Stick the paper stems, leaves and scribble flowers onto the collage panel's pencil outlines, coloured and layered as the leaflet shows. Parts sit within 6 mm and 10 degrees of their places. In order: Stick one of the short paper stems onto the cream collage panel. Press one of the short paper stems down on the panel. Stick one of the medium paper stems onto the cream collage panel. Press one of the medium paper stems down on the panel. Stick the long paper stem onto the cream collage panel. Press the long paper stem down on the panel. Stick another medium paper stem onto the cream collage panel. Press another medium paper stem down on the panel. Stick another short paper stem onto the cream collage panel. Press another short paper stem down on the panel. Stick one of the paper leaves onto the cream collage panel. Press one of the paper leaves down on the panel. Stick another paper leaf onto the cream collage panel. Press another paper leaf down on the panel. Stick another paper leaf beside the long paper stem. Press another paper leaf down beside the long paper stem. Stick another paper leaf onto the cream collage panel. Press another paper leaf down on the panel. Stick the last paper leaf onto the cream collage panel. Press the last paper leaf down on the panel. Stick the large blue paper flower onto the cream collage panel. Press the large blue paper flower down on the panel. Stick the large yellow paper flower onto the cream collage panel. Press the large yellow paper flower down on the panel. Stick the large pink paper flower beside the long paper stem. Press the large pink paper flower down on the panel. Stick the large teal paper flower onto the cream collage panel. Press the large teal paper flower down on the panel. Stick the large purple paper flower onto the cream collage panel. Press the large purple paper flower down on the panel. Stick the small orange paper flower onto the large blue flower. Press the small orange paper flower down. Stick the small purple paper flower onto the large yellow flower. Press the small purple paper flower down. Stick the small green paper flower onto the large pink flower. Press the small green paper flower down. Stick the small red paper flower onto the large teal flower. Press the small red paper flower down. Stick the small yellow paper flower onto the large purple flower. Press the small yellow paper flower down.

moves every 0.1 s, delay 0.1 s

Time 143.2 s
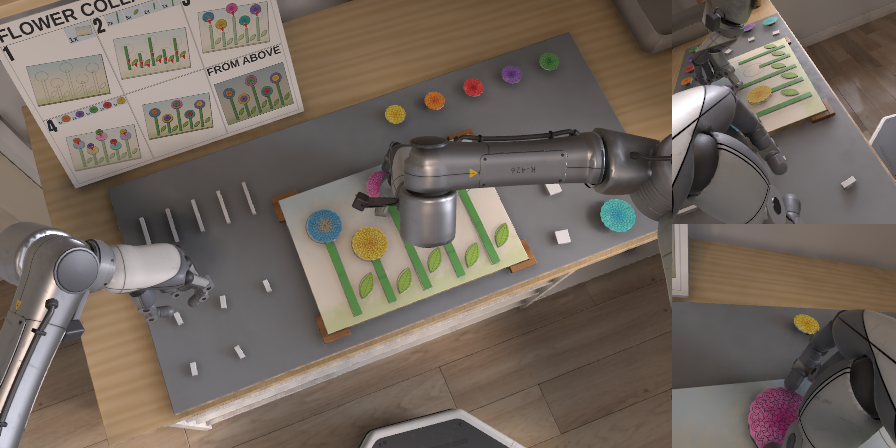C571 R518760353472596507523500597031t514516625i517578624m507548571r489545563e613703331 L444732295512596474409500459009t517467622i518431624m507453580r489457571e405685215

Rt497489507i499511507m500499504r500499504
Rt498492506m500500506r500499505
Rm500500506r500499506
R501502499t499493500m500500505r500499504
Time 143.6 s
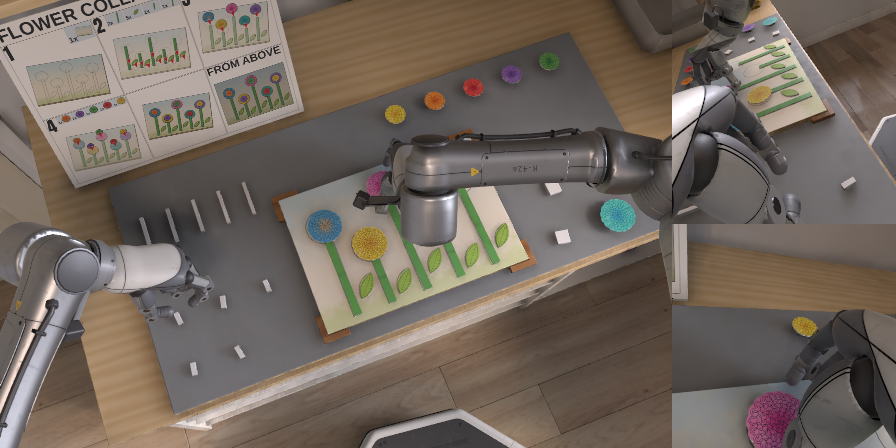C571 R519759353472596507523500597039t512512632i516589630m507547574r489544566e613702331 L445732295512596474409500459009t517467622i518431624m507453580r489457571e405684215

R501498499t499490498r500499503
R501495502t498488498
R502494508t499494499m500500501r500500501
R503495515t501504500
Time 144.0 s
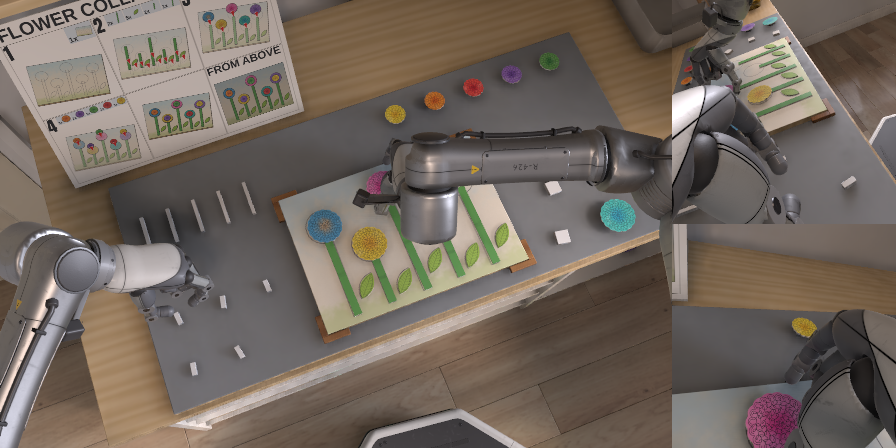C571 R518758354472596506523500597048t511504631i516590631m507547579r489543571e613702331 L444732295512596474409500459009t517467622i518431624m507453580r489457571e405685215

R504499521t501508500
R504502520t502508499
R503504511t501505498
R502505503t501504498
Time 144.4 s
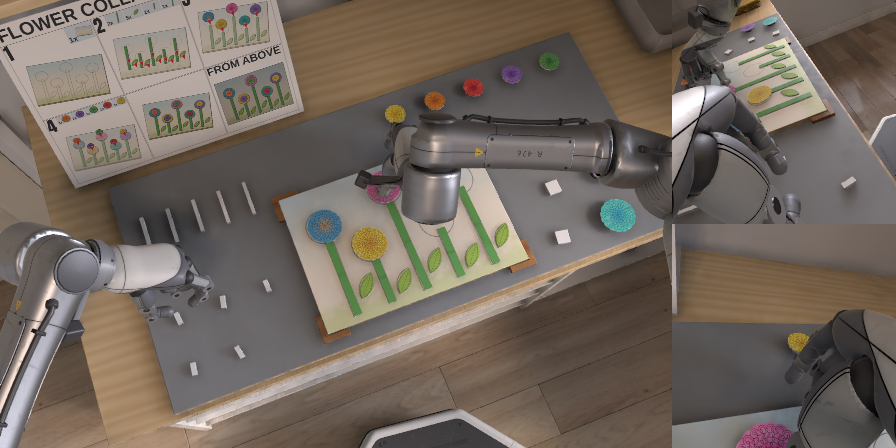C571 R519758361472596507523500597044t512508631i516590631m507547580r489543571e615702331 L444732295512596474409500459009t517467622i518431624m507453580r489457571e405685214

R501506500t501503498
R502506500t501503499
hold
hold
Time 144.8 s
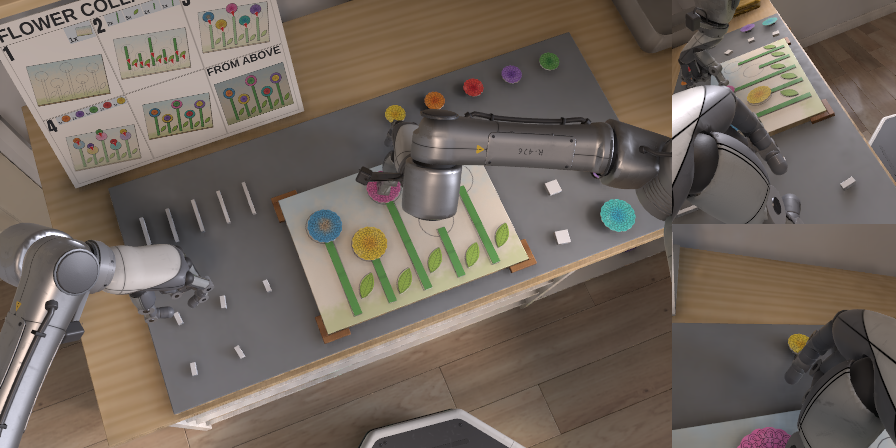C571 R519758362472596506523501597040t513512628i516590631m507547580r489543571e615702331 L444732295512596474409500459009t517467622i518431624m507453580r489457571e405685215

R502499501
R504493501
R511485498501498500500
R521479494501495500500t500499501
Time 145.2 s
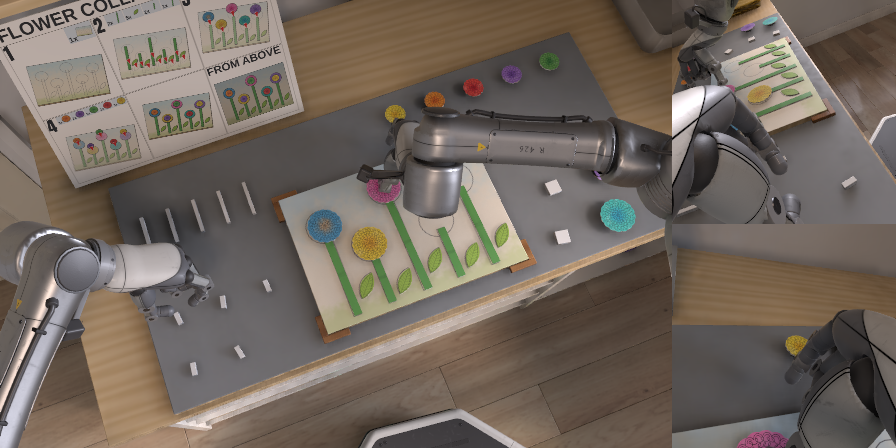C571 R520757362472596506523500597038t513514628i516590631m507547580r489544571e615702331 L444732295512596474409500459009t517467622i518431624m507453580r489457571e405685215

R534482491500493500500
R545488489500493500500
R553495488500492500500t500499500
R558498487500492500500
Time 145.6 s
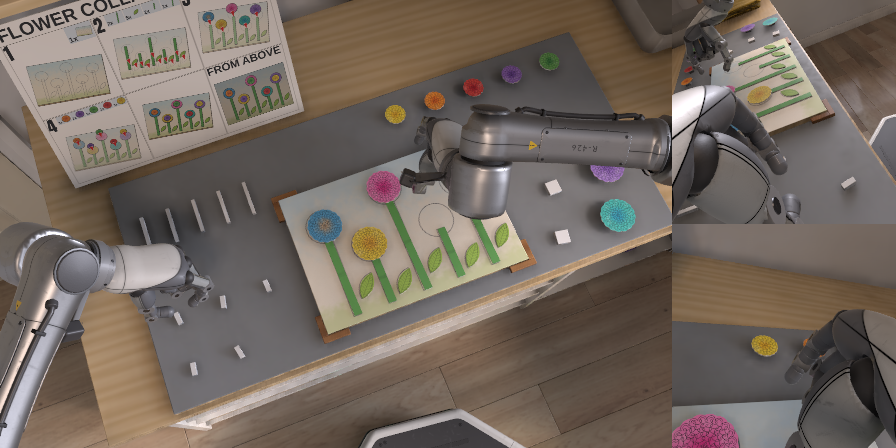C571 R535751358472596505514499599039t513513629i516590631m507547580r489544571e630697329 L445732295512596474409500459009t517467622i518431624m507453580r489457571e405684214

R559499487499492500500
R560500486499492500500
R560500486499492500500
R560500486499492500500
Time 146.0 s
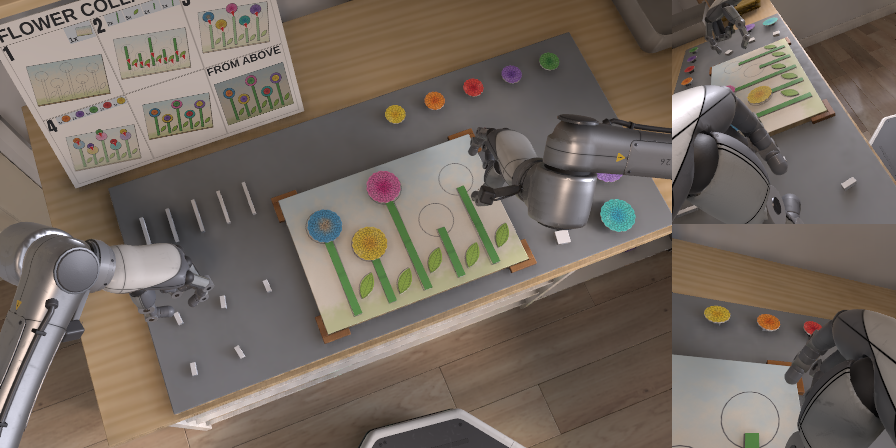C571 R558751353471596502503499600040t513512629i516590631m507547580r489544571e656695320 L445732295512596474409500459009t517467622i518431624m507453580r489457571e405685214

R560499486499492500500
R560499486499492500500
R559500487499492500500
R559500487499492500500
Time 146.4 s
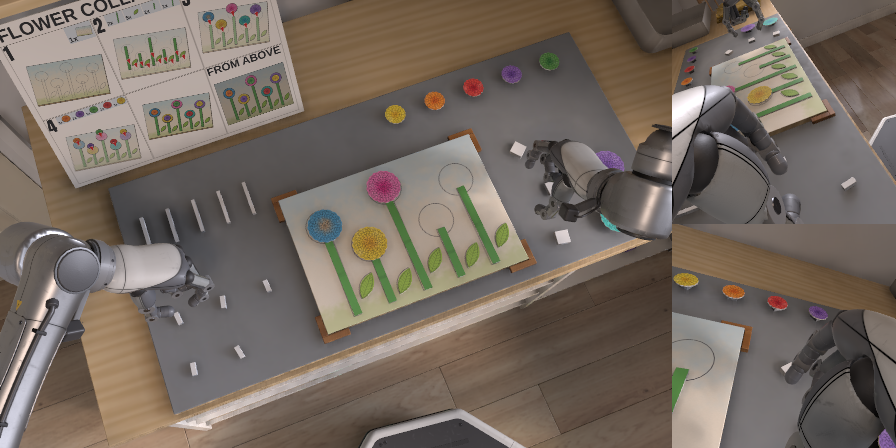C571 R582751347472596498492499600040t513512629i516590631m507547580r489544571e680691302 L445732295512596474409500459009t517467622i518431624m507453580r489457571e405685214

R559501487499492500500
R558501487499492500500
R552504488499492500500
R543506491500492500500
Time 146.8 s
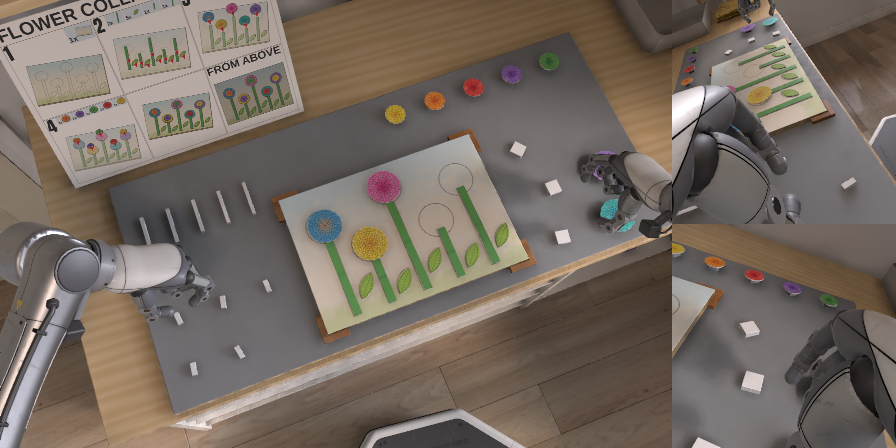C571 R605751341472596495480500598040t513512629i516590631m507547580r489544571e696684278 L445732295512596474409500459009t517467622i518431624m507453580r489457571e405685215

R528510495500493500500
R515511498500495501500
R506508499
hold
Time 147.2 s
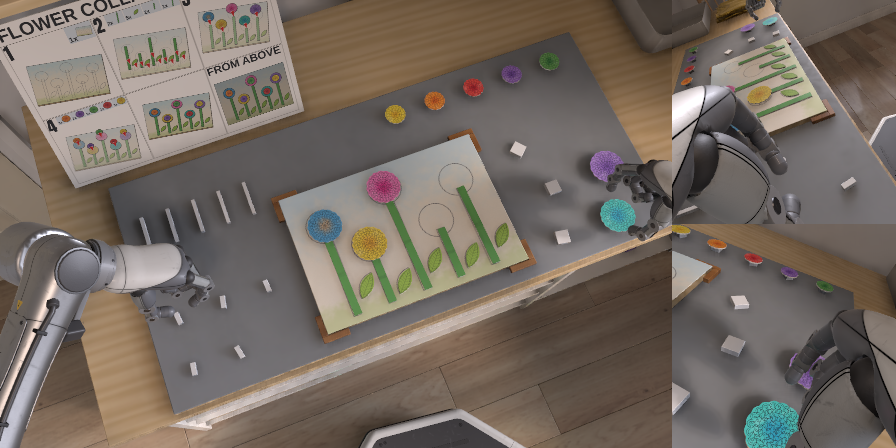C571 R615755340473596492472500596040t513512629i516590631m507547580r489544571e700681267 L445732295512596474409500459009t517467622i518431624m507453580r489457571e405685215

hold
hold
R499504499
R499509498
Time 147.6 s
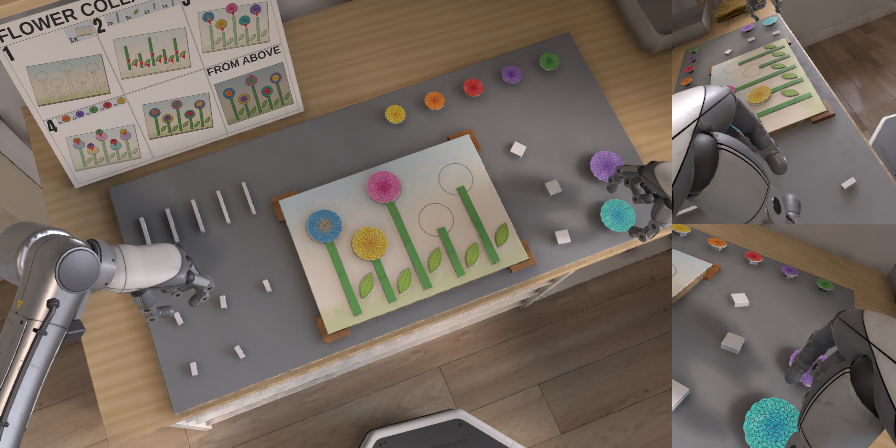C571 R616755339472596492472500596040t513512629i516590631m507547580r489544571e700681266 L445732295512596474409500459009t517467622i518431624m507453580r489457571e405685215

R499512498500500499500
R500511499
R500509499
R500506499
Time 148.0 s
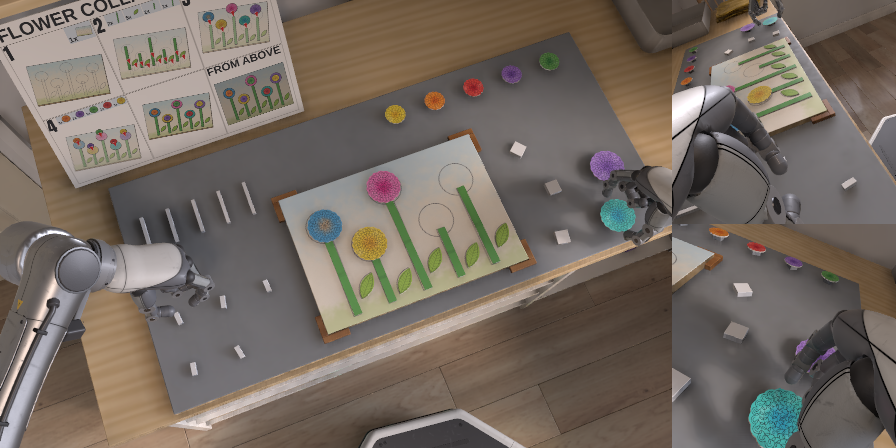C571 R615760339473596492472500596040t513512629i516590631m507547580r489544571e700682268 L445732295512596474409500459009t517467622i518431624m507453580r489457571e405685215

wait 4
Rt501502498i500498498
Rt501505495i500495495
Ri500495495
Rt501504496i500495495
Rt501503497i500495497
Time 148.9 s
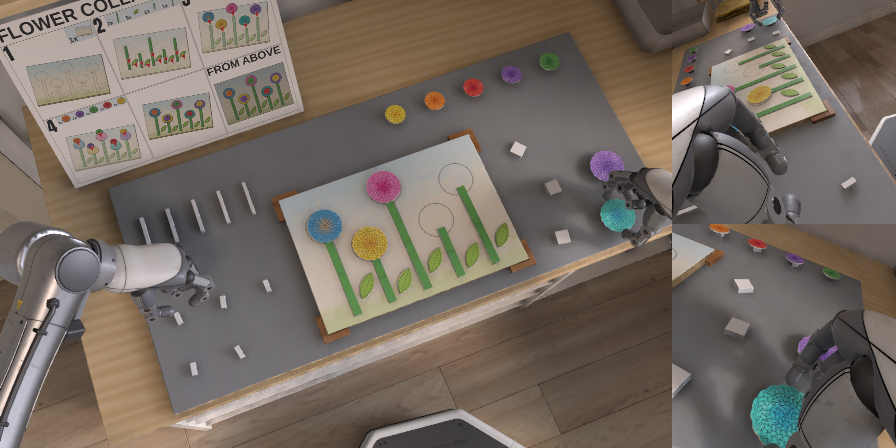C571 R615762339473596492472500596033t514516625i516585626m507547580r489544571e700683269 L445732295512596474409500459009t517467622i518431624m507453580r489457571e405685215

Ri500495498
Ri500496500
Rt500502500i500495500
Rt499500503i500498500
